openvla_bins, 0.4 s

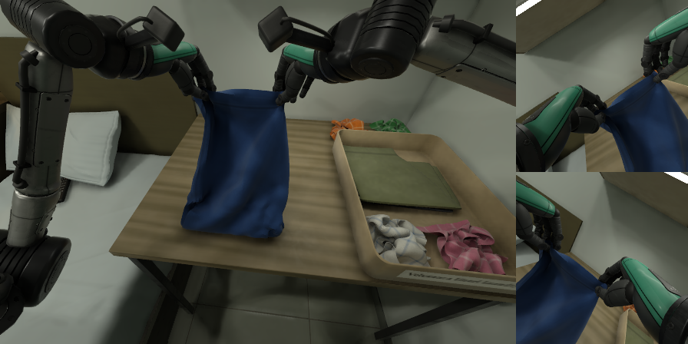R 45 -140 389, -23 42 88, -15 -91 39, 0, tips 18 46 122, 21 58 126, 4 57 125, -12 51 121, -28 53 109. L -103 -145 395, 26 44 86, -24 89 -38, 0, tips 14 -53 120, 24 -58 126, 3 -55 125, -13 -51 122, -28 -52 109. Base. Head 0 35. Camera 1275, 0 -72 -70

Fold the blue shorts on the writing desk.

128 96 106 145 126 128 0 128 128 128 128 128 128 128 128 128 128 128 128 128 128 128 127 98 104 145 126 122 0 128 128 128 128 128 128 128 128 128 128 128 128 128 128 128 128 128 128 128 128
